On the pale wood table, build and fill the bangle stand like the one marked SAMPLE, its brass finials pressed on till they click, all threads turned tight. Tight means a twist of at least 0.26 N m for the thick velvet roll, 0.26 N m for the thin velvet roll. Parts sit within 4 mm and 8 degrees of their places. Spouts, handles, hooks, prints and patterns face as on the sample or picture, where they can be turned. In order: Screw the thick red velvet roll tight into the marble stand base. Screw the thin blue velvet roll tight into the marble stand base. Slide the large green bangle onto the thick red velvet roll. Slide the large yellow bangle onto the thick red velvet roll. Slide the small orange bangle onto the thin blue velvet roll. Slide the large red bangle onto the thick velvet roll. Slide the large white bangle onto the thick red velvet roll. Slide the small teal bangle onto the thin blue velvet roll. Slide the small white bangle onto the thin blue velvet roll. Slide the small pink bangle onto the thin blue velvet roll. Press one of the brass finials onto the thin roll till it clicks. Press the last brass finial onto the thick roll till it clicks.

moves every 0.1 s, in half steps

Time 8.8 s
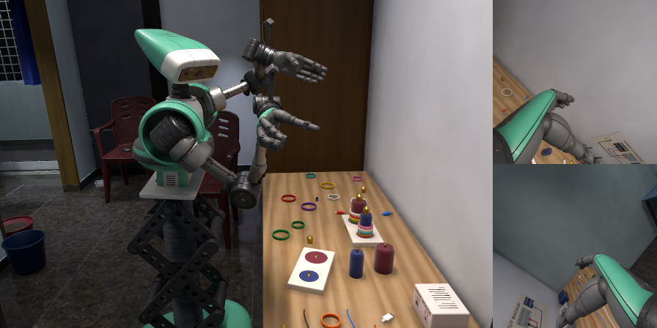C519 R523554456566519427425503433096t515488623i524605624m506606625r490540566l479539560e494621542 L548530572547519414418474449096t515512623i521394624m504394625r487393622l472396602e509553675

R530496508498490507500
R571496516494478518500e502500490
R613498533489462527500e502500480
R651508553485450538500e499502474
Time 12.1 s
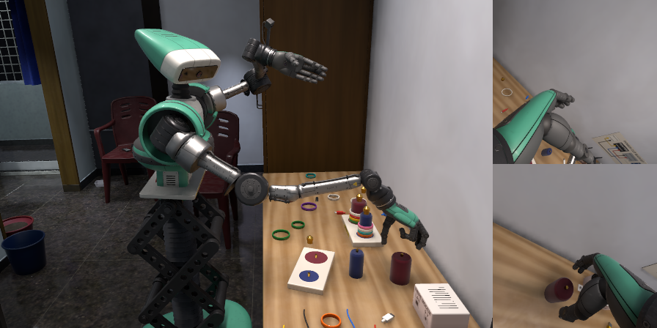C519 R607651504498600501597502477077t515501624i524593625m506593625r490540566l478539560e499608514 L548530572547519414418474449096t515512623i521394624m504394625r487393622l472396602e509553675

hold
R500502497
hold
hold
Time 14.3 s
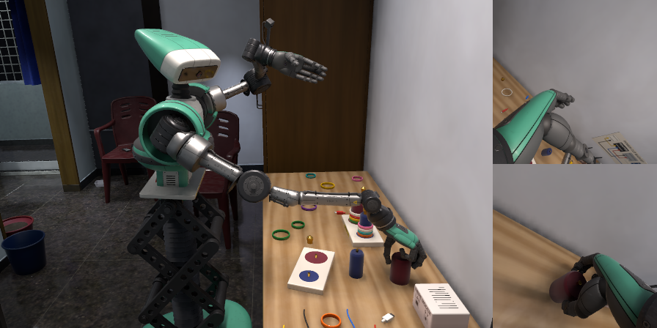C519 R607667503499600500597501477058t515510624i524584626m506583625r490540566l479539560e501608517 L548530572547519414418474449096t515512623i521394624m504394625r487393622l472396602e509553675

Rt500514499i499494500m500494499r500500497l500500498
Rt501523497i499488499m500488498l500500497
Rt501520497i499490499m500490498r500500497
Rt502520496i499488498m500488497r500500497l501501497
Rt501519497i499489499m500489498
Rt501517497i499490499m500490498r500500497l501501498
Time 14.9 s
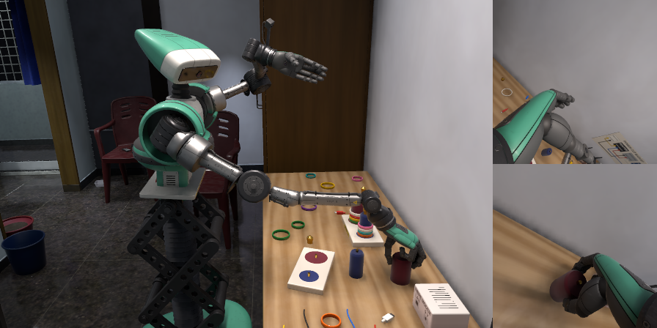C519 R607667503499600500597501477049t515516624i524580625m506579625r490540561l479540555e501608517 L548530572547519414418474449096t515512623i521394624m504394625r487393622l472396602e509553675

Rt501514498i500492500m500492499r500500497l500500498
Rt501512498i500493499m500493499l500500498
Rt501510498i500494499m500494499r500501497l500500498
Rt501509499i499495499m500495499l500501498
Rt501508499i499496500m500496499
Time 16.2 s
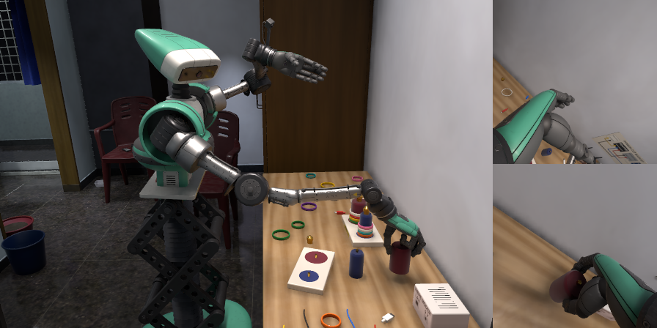C519 R606656504499600500600501495050t515515624i524580626m507579625r490543556l478542551e499609514 L548530572547519414418474450096t515512623i521394624m504394625r487393622l472396602e509553675

R472434516502442499500t501509499
R463442521501438502500
R456448526501436502500t501508499i499496499m500496499
R452458527501436502500r499500500
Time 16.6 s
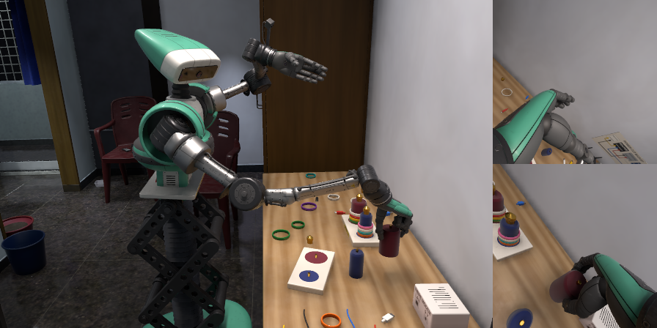C519 R598645509499600499592501538050t515514624i524580625m507579625r490543556l478542551e496610508 L548530572547519414418474450096t515512623i521394624m504394625r487393622l472396602e509553675

R451464528503436500500
R451470528503438500500t501510499i499495500m500495499
R448476528501438502500t501512499
R448480528501436502500
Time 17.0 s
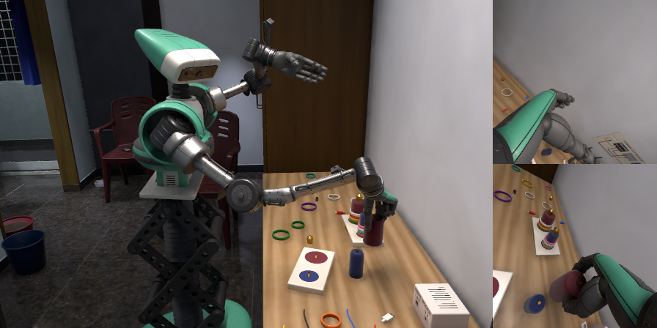C519 R587639514500600499566501575050t516515624i524581626m507579625r490543556l478542551e494610505 L548530572547519414418474450096t515512623i521394624m504394625r487393622l472396602e509553676

R449484529501436502500t500512499i500494499
R449486529501438502500t500511499
R448490531503438503500
R446494529503436503500
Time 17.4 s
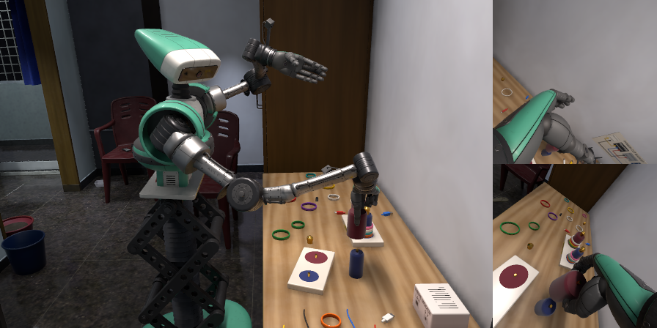C519 R577636521500600500526500597050t515515624i524580625m507579625r490543556l478542551e494609505 L548530572547519414418474449096t515512623i521394624m504394625r487393622l472396602e509553675

R446496529501436502500t500510499i499495500
R448498531501438502500e502494496
R446502532500438503500e499488483
R445506531500438503500e496482477
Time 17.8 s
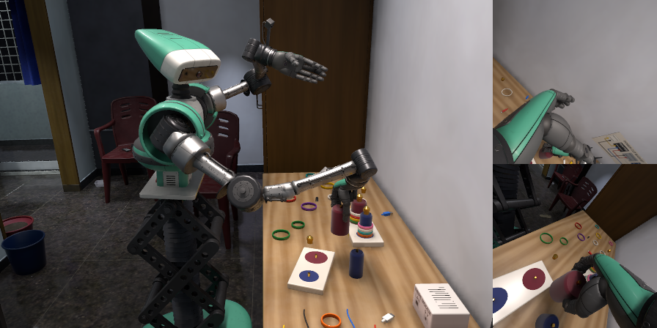C519 R566637527500600499481501598050t515515624i524580625m507579625r490543556l478542551e494608503 L548530572547519414418474449096t515512623i521394624m504394625r487393622l472396602e509553675

R445512531501438502500t501510499e495482475
R445516531501438502500e496482477
R443524529500438503500e498482478
R446532529500438503500e500480484
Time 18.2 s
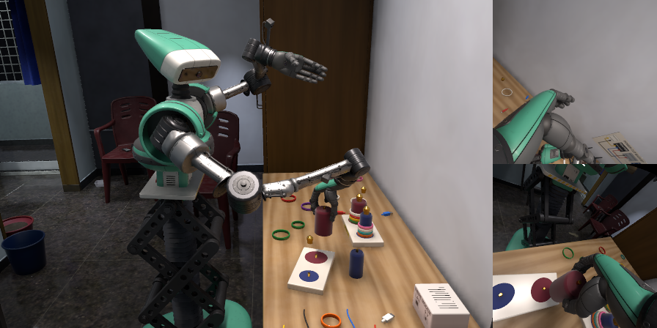C519 R554641533500600499440501580050t515515624i524580625m507579625r490543556l478542551e493604498 L548530572547519414418474449096t515512623i521394624m504394625r487393622l472396602e509553675

R451540528503440503500e501480489
R461546522503448503500e506482495
R473546512501458502500e508484501
R487538506500470500500e509488505
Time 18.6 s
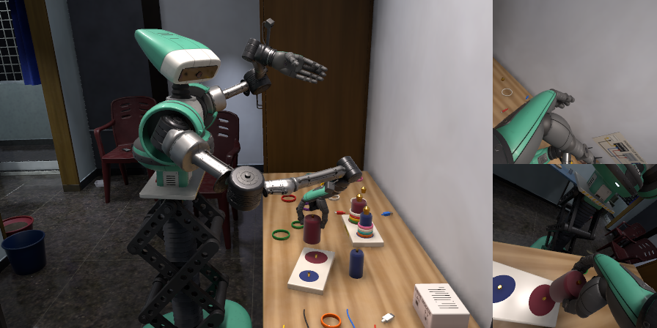C519 R547650537500600499415500553050t515515624i524580625m507579625r490543556l478542551e494601497 L548530572547519414418474449096t515512623i521394624m504394625r487393622l472396602e509553675

R494526502500480500500e508492506
R497514503500490500500
hold
hold
hold
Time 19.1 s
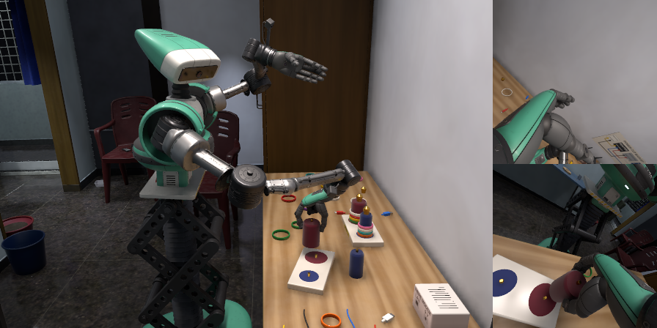C519 R547653538500600499412500548050t515515624i524580625m507579625r490543556l478542551e495600498 L548530572547519414418474449096t515512623i521394624m504394625r487393622l472396602e509553675

R502498493
R506500485e505488496
R509502477e506482495
R511502473e506486498
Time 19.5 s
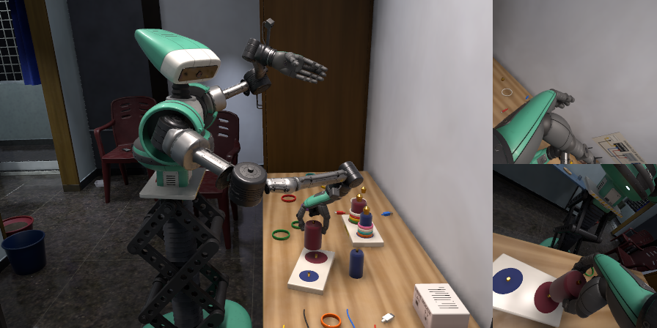C519 R548653534500600499412500548050t515515624i524580625m507579625r490543556l478542551e496598497 L548530572547519414418474449096t515512623i521394624m504394625r487393622l472396602e509553675

R511506473e506492501
R511508475
R509512482
R505512491
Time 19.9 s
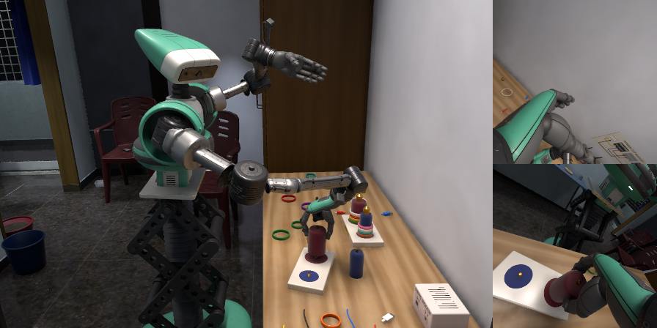C519 R550656529500600499412500548050t515515624i524580625m507579625r490543556l478542551e496597498 L548530572547519414418474449096t515512623i521394624m504394625r487393622l472396602e509553675

R502512499
R498508504
R498506504
R498506504
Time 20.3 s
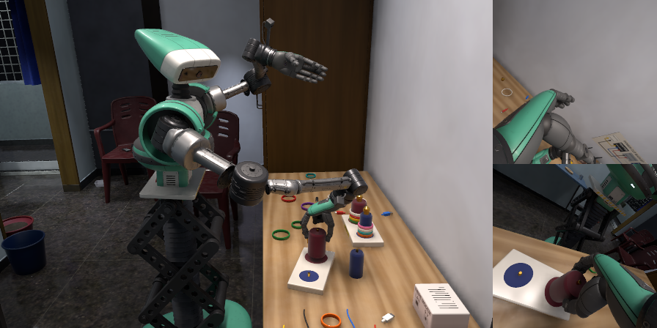C519 R550658530500600499412500548050t515515624i524580625m507579625r490543556l478542551e497598498 L548530572547519414418474449096t515512623i521394624m504394625r487393622l472396602e509553675

R498506504
R498506504
R498508501
R499508498
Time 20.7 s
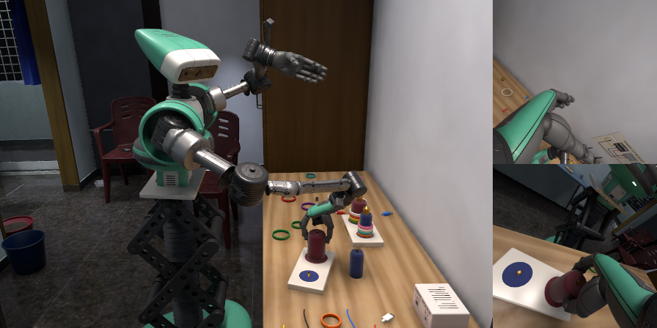C519 R550660530500600499412500548050t515515624i524580625m507579625r490543556l478542551e497599499 L548530572547519414418474449096t515512623i521394624m504394625r487393622l472396602e509553675

R499508498
R500508500
R500506500
hold
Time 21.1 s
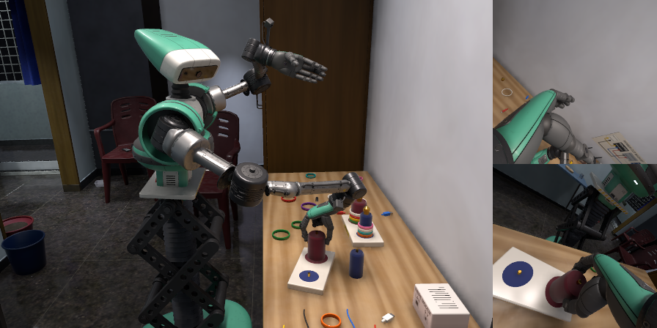C519 R550661530500600499412500548050t516515624i524581625m507579625r490543556l478542551e497599499 L548530572547519414418474449096t515512623i521394624m504394625r487393622l472396602e509553675

hold
Rt500511498m499495499
R500504500500504500500
R500504500500528500500t500511499
R500504500500556500500
R500504500500582500500
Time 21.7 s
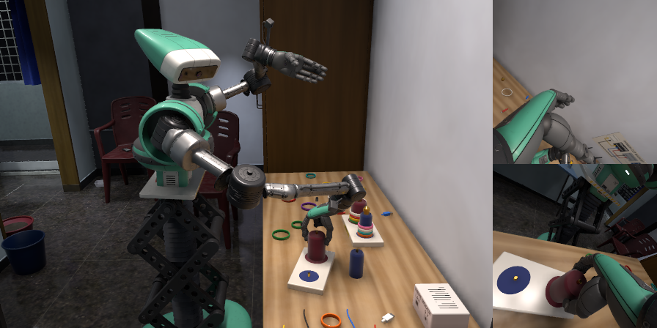C519 R550661530500600499423500564050t515515624i524580625m506579625r490543556l478542551e494600496 L548530572547519414418474450096t515512623i521394624m504394625r487393622l472396602e509553675

R500506500500600500500
R498506501500608500500e424504428
R497504500502610499500
R498504501502610499500
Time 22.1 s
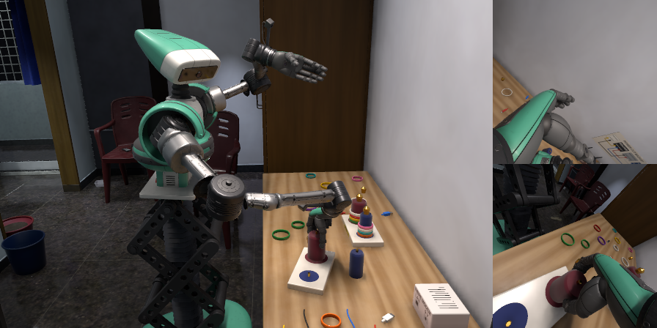C519 R550661530500600499486501599050t515514624i524580625m506578625r490543556l478542551e479601482 L548530572547519414418474450096t515512623i521394624m504394625r487393622l472396602e509553675

R498504501502608499500
R498504501502602499500
R498504501502596499500
R498504501500590500500t502510499
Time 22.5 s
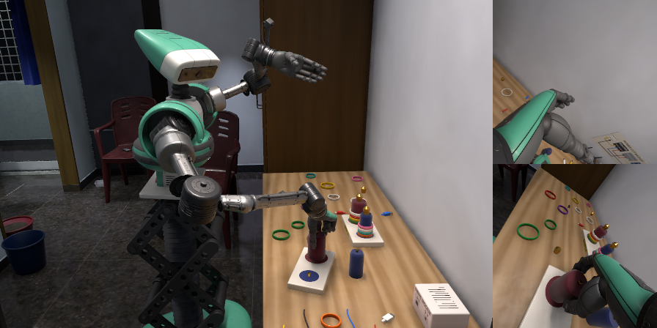C519 R550661530500600499557501582050t514514624i524580625m506578625r490543556l478542551e465597473 L548530572547519414418474450096t515512623i521394624m504394625r487393622l472396602e509553675

R497504503500586500500
R498506504502584499500
R498504504502586499500
R500504503500590497500
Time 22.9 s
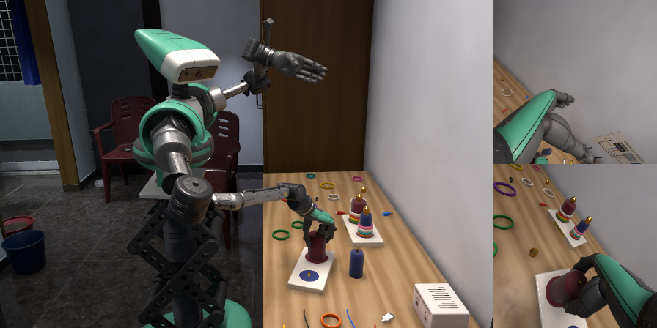C519 R550661530499600500594501535050t514514624i524579625m506578625r490543556l478542551e461596471 L548530572547519414418474449096t515512623i521394624m504394625r487393622l472396602e509553675

R500504503499596498500
R500502503499604498500
R501502504499608498500
R503502503499610498500
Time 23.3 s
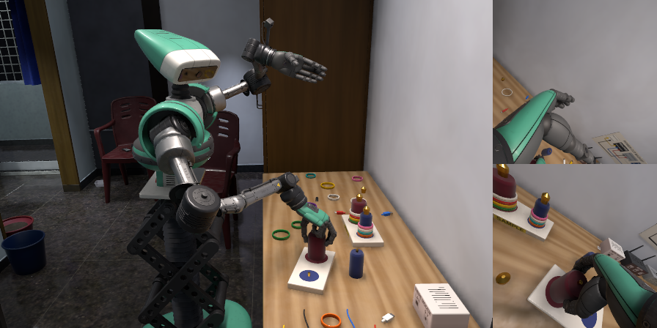C519 R550661530500600500593500464050t514514624i523579625m506578625r490543556l478542551e466607478 L548530572547519414418474449096t515512623i521394624m504394625r487393622l472396602e509553675

R503502503499610498500e558562576
R500502503499608498500t503511499m501497500
R500500503497594500500
R501502504498574501500e551510551
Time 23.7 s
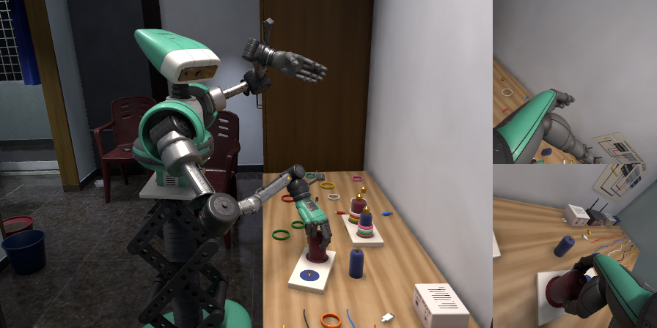C519 R550661530501600500544500410050t514514624i524580625m506579625r490543556l478542551e477618493 L548530572547519414418474449096t515512623i521394624m504394625r487393622l472396602e509553675

R501502504498560501500e566450513
R500502500498554501500t503510499e573416497
R499502496498566501500m500495499e575406505
R501500494500588500500e573412525
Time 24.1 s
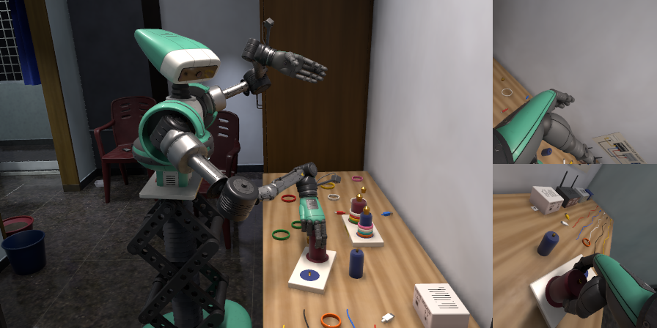C519 R550661531501600500502500400050t515515624i524580625m506579625r490543556l478542551e491605496 L548530572547519414418474449096t515512623i521394624m504394625r487393622l472396602e509553675

R501500494500596500500e561432535
R502500496498586501500e541456534
R500500497498562501500e525476524
hold
